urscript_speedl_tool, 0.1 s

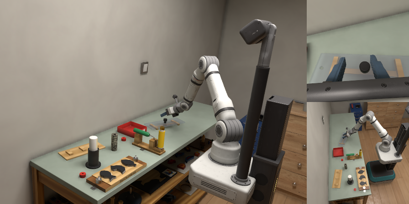R 139 673 1896, -57 59 58, 72 2 69, 52. Base. Camera 1564, 2 29 96, 100 -8 0

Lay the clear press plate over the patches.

speedl(in_tool([-0.001, 0.024, 0.009, 0.00, 0.07, -0.03]), a=5)
rq_move(134)
set_base([0.000, 0.000, 0.00])
